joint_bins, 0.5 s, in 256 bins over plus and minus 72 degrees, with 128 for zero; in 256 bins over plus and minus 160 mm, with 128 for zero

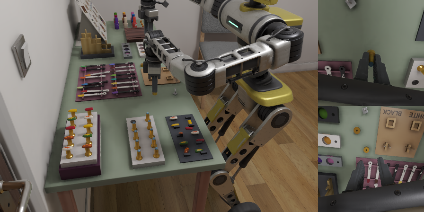R joints 105 79 -93 117 -82 99 -156, 360 -349 182, 1 0 -100, -26 97 0, 27. L joints 78 10 -84 92 78 -95 65, 407 -26 69, 0 0 -100, 26 97 0, 11. Torso joints 366. Base. Camera 627 886 636, -21 -79 -57, -97 25 1

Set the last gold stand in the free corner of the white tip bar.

128 128 128 128 128 128 128 63 131 146 130 112 131 132 94 1 128 128 128 128
